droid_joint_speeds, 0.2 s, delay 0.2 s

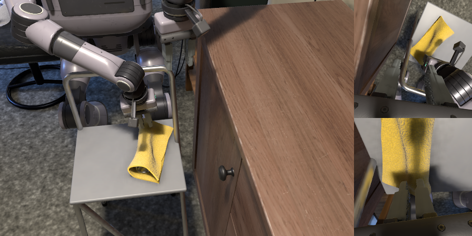R joints 86 -16 -112 49 -67 70 58, 434 114 562, -17 13 -98, 2 -99 -14, 14. L joints 112 35 -96 84 107 -98 -118, 487 207 814, 0 0 -100, 22 -98 0, 42. Torso joints 102. Camera 1126 123 1277, -70 9 -71, 13 99 0

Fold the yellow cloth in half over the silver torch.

[-0.02, 0.03, 0.01, 0.02, 0.00, -0.04, -0.01, 0.95, 0.00, 0.00, 0.00, -0.01, 0.00, 0.00, 0.00, 0.55, 0.000]
